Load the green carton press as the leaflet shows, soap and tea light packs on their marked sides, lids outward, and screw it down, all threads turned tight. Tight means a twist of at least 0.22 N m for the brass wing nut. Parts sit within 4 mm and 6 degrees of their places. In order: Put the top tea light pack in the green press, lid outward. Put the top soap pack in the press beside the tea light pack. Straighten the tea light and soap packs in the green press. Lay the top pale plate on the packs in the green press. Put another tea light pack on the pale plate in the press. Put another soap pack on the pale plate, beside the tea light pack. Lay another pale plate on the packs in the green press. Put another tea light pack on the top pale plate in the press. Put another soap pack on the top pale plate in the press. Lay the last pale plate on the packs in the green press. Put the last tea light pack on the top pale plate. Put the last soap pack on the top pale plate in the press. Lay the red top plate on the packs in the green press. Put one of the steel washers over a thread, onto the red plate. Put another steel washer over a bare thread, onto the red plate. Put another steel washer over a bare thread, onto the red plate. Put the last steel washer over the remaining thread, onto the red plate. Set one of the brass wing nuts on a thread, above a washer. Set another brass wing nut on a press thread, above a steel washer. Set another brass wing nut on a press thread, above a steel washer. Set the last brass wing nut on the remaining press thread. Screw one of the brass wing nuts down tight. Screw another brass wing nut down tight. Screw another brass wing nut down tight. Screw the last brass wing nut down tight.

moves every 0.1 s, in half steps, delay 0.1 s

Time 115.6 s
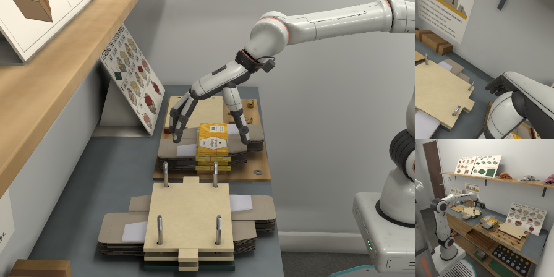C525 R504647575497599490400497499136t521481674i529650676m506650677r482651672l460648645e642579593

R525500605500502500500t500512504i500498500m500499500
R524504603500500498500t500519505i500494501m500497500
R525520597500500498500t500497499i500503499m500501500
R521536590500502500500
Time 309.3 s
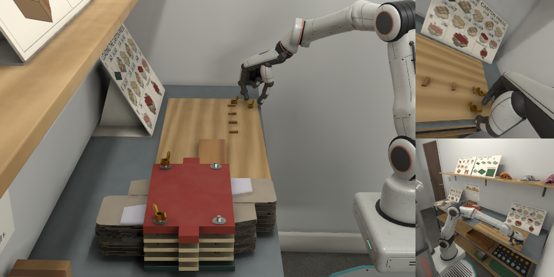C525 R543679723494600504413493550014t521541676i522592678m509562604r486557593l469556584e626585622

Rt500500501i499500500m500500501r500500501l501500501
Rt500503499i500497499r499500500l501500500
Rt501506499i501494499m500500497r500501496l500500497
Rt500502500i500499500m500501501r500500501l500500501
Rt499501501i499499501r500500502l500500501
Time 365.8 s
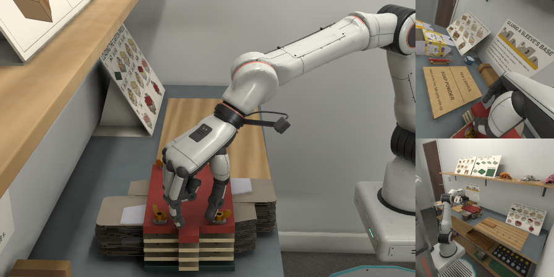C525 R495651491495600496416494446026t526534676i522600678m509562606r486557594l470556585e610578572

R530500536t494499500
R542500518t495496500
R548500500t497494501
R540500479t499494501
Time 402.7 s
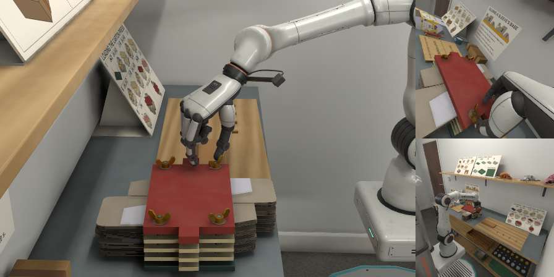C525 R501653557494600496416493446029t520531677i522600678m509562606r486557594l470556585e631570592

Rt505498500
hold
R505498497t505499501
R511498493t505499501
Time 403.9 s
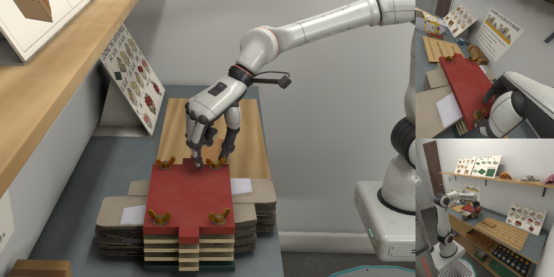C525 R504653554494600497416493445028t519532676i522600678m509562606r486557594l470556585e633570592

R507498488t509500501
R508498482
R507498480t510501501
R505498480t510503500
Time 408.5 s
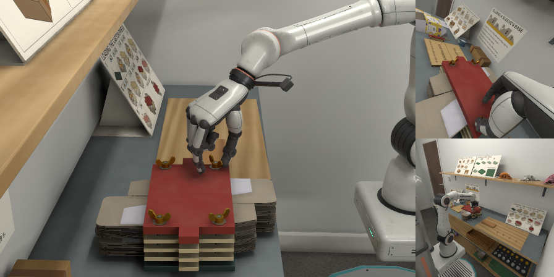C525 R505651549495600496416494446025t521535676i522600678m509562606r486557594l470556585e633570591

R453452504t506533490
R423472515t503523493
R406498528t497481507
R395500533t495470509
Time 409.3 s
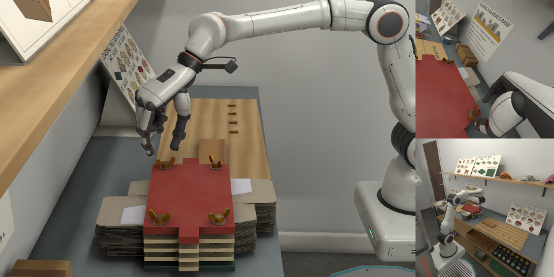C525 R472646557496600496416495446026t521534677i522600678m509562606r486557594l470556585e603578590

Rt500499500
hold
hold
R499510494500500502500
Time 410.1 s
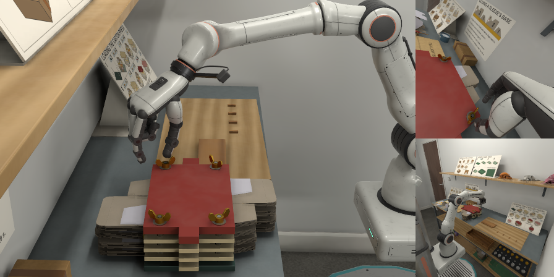C525 R470652556495600497416494446027t521533677i522600678m509562606r486557594l470556585e601579590

R510504498
R510498498
R510498498
R510496498
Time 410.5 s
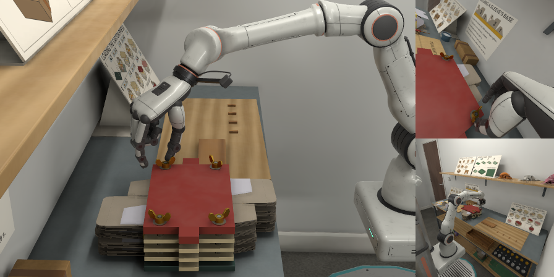C525 R471653556494600496416493446027t521533677i522600678m509562606r486557594l470556585e603578590

R511496495
hold
hold
hold
R508498492t503499500
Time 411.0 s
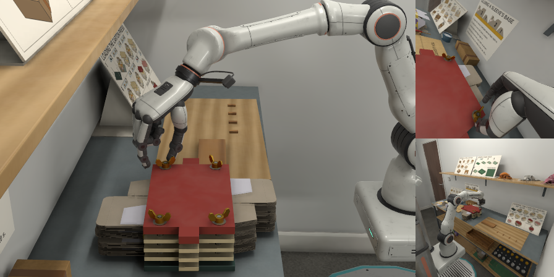C525 R473653555494600496416493446027t519533677i522600678m509562606r486557594l470556585e604578590

R513498484
R514498480t505499500
R511498479t509499501
Rt512500501
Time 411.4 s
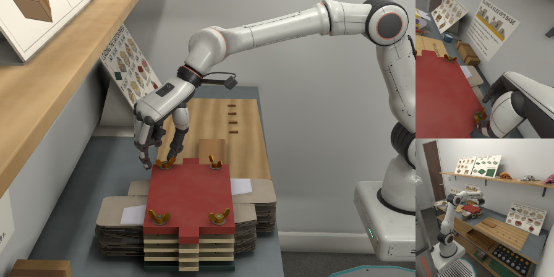C525 R474653553494600497417493445028t511532676i522600678m509562606r486557594l470556585e605577589

Rt516501501
R508500490t518502501
Rt520502501
Rt522502501
R508500483t523503500
R509500477t525503500
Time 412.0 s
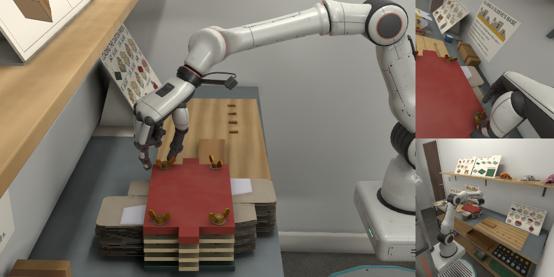C525 R473653553494600497417493444029t513531676i522600678m509562606r486557594l470556585e605577589

R508500475t526504500
R510500473t528505500
R510500475t530507499
Rt532509499
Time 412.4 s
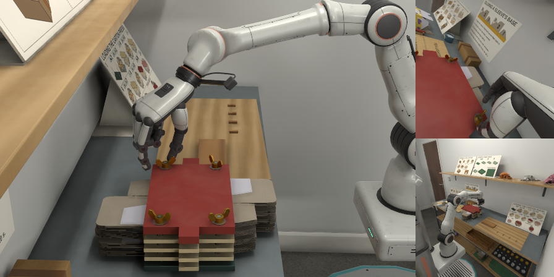C525 R473653552493600498418493444032t512528676i522600678m509562606r486557594l470556585e604577589

Rt532511498
Rt532512498
Rt533510498i500503500
R514500484t533504498i500508500
R515500492t534498498i500513500
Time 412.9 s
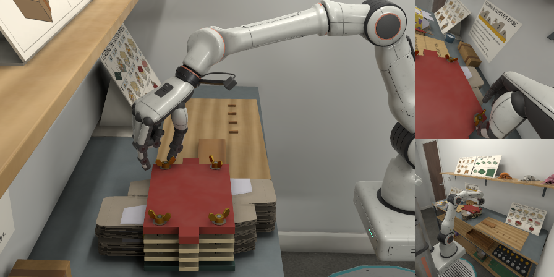C525 R473653552493600498418493443033t514528676i522602678m509562606r486557594l470556585e604578589

R514498497t533489498i499516500
R512492497t532482498i500514499
R511480495t529480498
R509470494t520488498i500503500
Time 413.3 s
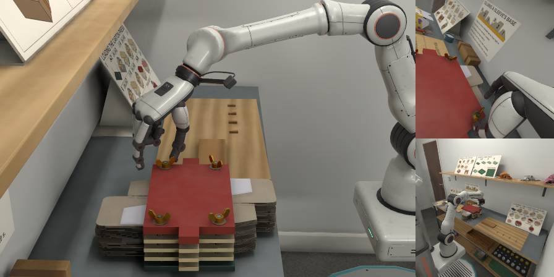C525 R473653554494600497418493443051t528518676i521619678m509562606r486557594l470556585e604577589

R499460504t486496502
R501450504t481500503
R513436503t479503502
R530426503t487502501
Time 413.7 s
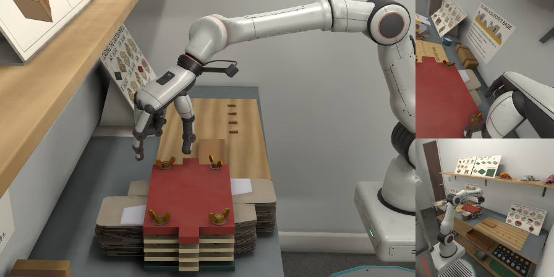C525 R474643553494600496416493446062t531509676i521622678m509562606r486557594l470556585e607576589

R550430502
R566440502
R575448502
R571454503
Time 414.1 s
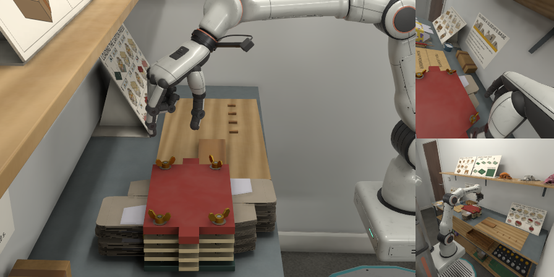C525 R484630553494600496416493446061t521510677i521622678m509562606r486557594l470556585e616573590

R556464500
R539474500
R519488501
R506496500
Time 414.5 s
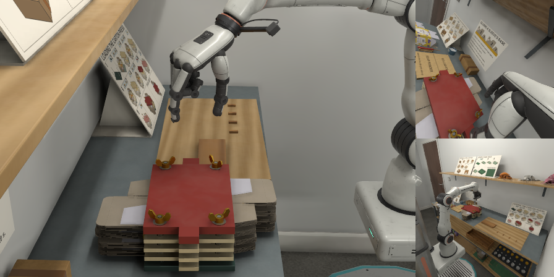C525 R495622554493600496416492446061t521510677i521622678m509562606r486557594l470556585e627570591

hold
hold
hold
hold
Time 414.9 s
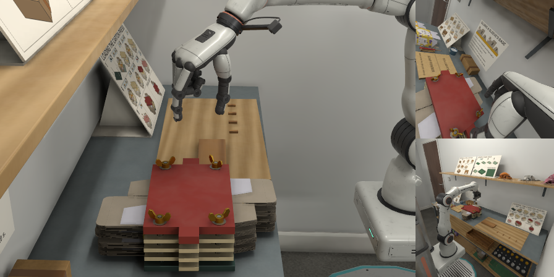C525 R496622554494600496416493446061t521510677i521622678m509562606r486557594l470556585e627570591

hold
hold
R502498501
hold
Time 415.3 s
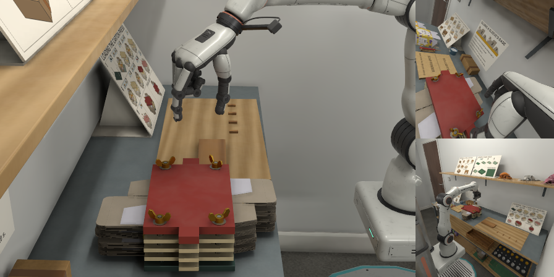C525 R496622554494600496416493446061t521510677i521622678m509562606r486557594l470556585e627570591

hold
hold
hold
hold
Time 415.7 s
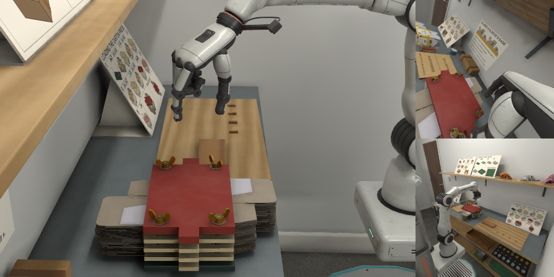C525 R496622554494600496416493446061t521510677i521622678m509562606r486557594l470556585e627570591

done
